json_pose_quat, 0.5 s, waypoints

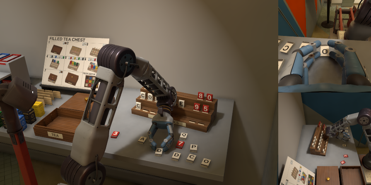R 550 -218 808, -86 -11 -49, -12 99 -1, 16, tips 18 -16 146, 18 15 146, -18 21 146, -18 -20 147. Base. Camera -333 -499 1510, 83 34 -44, 35 -94 -6
{"arm": {"position": [0.550, -0.218, 0.808], "rotation": [0.503, 0.050, -0.862, 0.033], "gripper": 0.016, "thumb": [0.018, -0.016, 0.146], "index": [0.018, 0.015, 0.146], "middle": [-0.018, 0.021, 0.146], "ring": [-0.018, -0.020, 0.147]}, "base": [0.000, 0.000, 0.000]}

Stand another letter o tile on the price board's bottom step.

{"arm": {"position": [0.570, -0.200, 0.851], "rotation": [0.354, 0.036, -0.930, 0.089], "gripper": 0.015, "middle": [-0.018, 0.017, 0.145], "ring": [-0.018, -0.016, 0.145]}}
